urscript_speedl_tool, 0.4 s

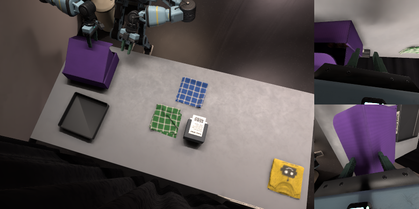R -440 1159 770, -11 91 -40, -24 -41 -88, 67. L -246 1207 736, -33 70 -64, 84 -9 -54, 39. Base. Camera 2142, -4 95 30, 100 4 0

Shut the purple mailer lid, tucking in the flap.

speedl(in_tool([0.000, 0.000, 0.000, 0.00, 0.00, 0.00]), a=5) # right
rq_move(101) # right
speedl(in_tool([-0.032, 0.054, 0.010, 0.31, 0.33, 0.43]), a=5) # left
rq_move(143) # left
set_base([0.000, 0.000, 0.000])
